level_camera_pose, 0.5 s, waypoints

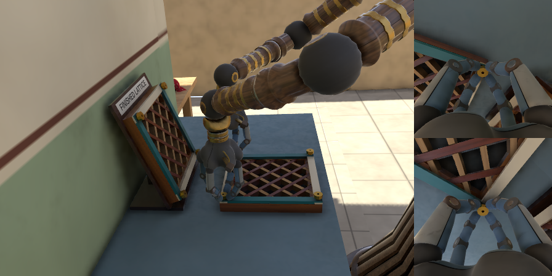R 31 653 1282, 0 100 0, -94 0 35, 24, tips 0 -22 179, 21 1 179, -1 22 179, -22 -1 180. L -11 651 1008, 0 100 0, -53 0 -85, 24, tips 0 21 178, 21 0 180, -1 -22 179, -22 -1 178. Base. Camera 713, -4 42 91, 100 9 0
R508663571500600500406500535024t500500500i500500500m500500500r500500500 L497663502500600500447500415024t500500500i500500500m500500500r500500500 B500500500

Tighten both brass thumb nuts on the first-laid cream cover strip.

R508658571501600500402501481039t500493500i509499500m501507499r492501499 L498656502500600500500500400040t500509501i509500499m500493500r492501501
